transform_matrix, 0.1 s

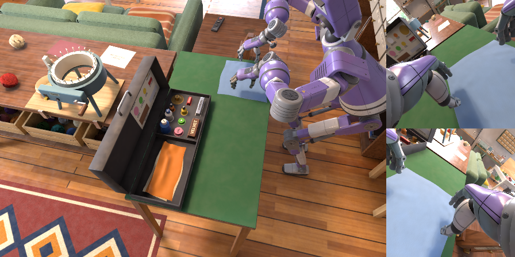R 452 -91 61, 1 4 -100, 100 -8 0, 62, tips 15 8 125, 21 85 125, 4 85 125, -12 86 122. L 465 89 61, 1 -4 -100, -100 8 -1, 62, tips 15 -8 124, 21 -85 125, 4 -86 125, -13 -86 122. Base. Camera 498 1028 1096, 13 -53 -84, -98 -18 -4
right matrix: 0.082 0.997 0.007 0.452 0.996 -0.083 0.040 -0.091 0.040 0.004 -0.999 0.061; gripper: 0.062; thumb: 0.015 0.008 0.125; index: 0.021 0.085 0.125; middle: 0.004 0.085 0.125; ring: -0.012 0.086 0.122
left matrix: -0.081 -0.997 0.009 0.465 -0.996 0.080 -0.045 0.089 0.044 -0.012 -0.999 0.061; gripper: 0.062; thumb: 0.015 -0.008 0.124; index: 0.021 -0.085 0.125; middle: 0.004 -0.086 0.125; ring: -0.013 -0.086 0.122
base: 0.000 0.000 0.000

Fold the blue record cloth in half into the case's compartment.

right matrix: 0.082 0.997 0.008 0.451 0.996 -0.083 0.040 -0.091 0.040 0.004 -0.999 0.038; gripper: 0.063
left matrix: -0.081 -0.997 0.010 0.465 -0.996 0.080 -0.045 0.089 0.044 -0.014 -0.999 0.039; index: 0.021 -0.086 0.125
